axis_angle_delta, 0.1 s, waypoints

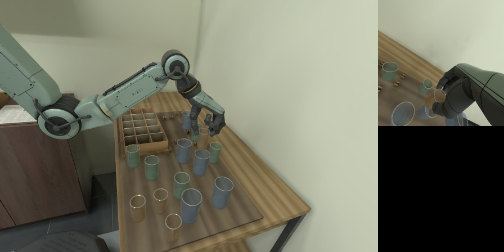R 407 -535 990, 0 -1 -100, 51 -86 1, 35, tips 19 28 149, 31 82 150, 8 83 150, -13 52 68. Base. Camera -159 -619 1331, 84 21 -50, 30 -95 10

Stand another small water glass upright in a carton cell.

position: 2.5 7.7 -0.1; rotation: 0.24 0.13 -0.96 2.2; gripper: 2.0; thumb: 0.1 1.1 -0.2; index: -0.1 -0.5 -0.1; middle: 0.0 -0.5 -0.1; ring: 0.0 -0.1 0.0
base: -0.1 0.0 0.0
